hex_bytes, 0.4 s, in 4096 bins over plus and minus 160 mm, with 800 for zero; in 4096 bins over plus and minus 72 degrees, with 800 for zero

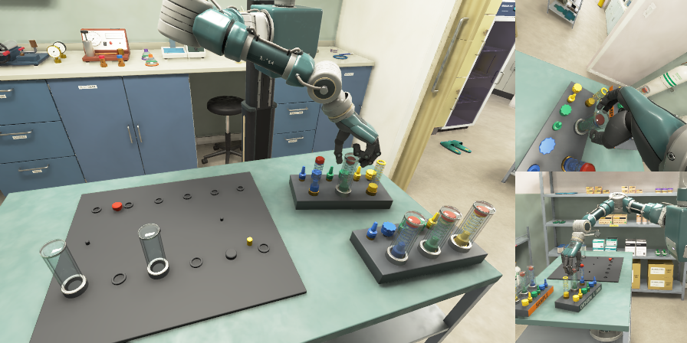R 254 359 588, 0 100 0, 100 0 -7, 42, tips 15 18 124, 23 75 125, 6 75 125, -10 40 66, -21 39 60. Base. Camera 501, 2 57 82, 100 -4 0

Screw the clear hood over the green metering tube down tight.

7FE7F380C8088013EA8F9800800800800800800800800800800800800800800800800800800
